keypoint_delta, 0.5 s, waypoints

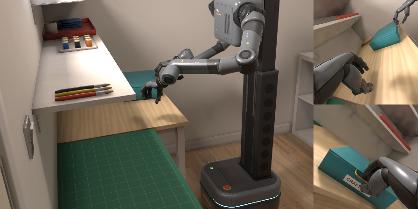R -14 709 2212, -43 90 -4, -90 -44 -9, 21, tips 17 29 123, 25 65 125, 6 68 125, -14 65 121. L -58 663 1706, -18 97 18, 69 26 -68, 40, tips 17 -18 124, 26 -75 125, 6 -75 124, -15 -76 121. Base. Camera 1581, -2 38 93, 100 6 0

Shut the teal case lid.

R511476502505502500497499499t500496500i500503500m500501500r500504500 L500500500503501497497499503t500501500i500500500m500500500r500500500 B500500500
